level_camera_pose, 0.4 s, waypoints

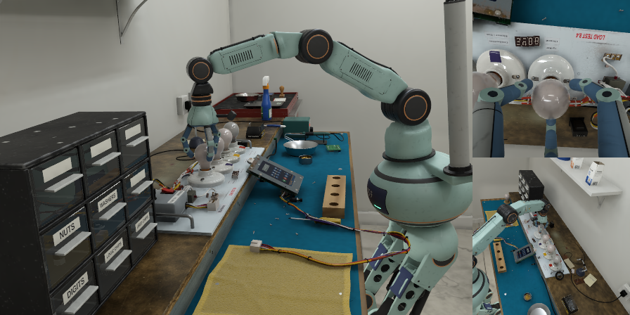R -111 352 1341, 0 100 1, -61 0 -79, 67, tips 0 -42 147, 36 20 147, -36 20 146. Base. Camera 1385, -1 27 96, 100 4 0
R472588585500600501439500421067t500500500i500500500m500500500 B500500500

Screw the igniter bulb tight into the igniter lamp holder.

R472588585500600501437500423043t500505500i491495500m506497501
